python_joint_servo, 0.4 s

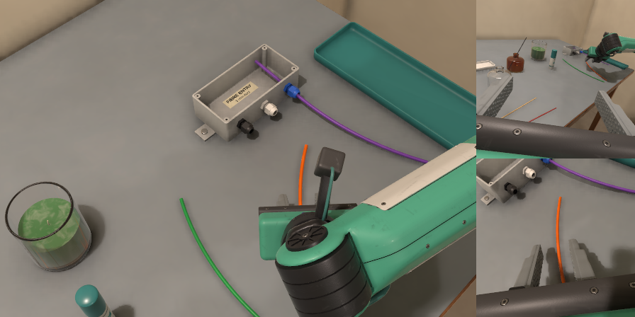R joints -55 79 47 144 -145 113 111, 340 -551 38, 18 -73 -66, -97 -24 0, 35. L joints 47 56 -47 126 122 -31 137, 482 72 163, 14 -99 -8, -99 -15 3, 110. Torso joints 447. Camera 316 -189 660, 16 -55 -82, -97 -22 -4
right.servo_j([-0.960, 1.371, 0.827, 2.507, -2.524, 1.971, 1.940])
right.gripper.move(0.035)
left.servo_j([0.820, 0.976, -0.817, 2.207, 2.130, -0.541, 2.386])
left.gripper.move(0.110)
torso.move(0.447)

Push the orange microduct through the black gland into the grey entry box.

right.servo_j([-0.930, 1.360, 0.759, 2.505, -2.558, 1.961, 1.950])
right.gripper.move(0.029)
left.servo_j([0.819, 0.976, -0.817, 2.207, 2.130, -0.541, 2.384])
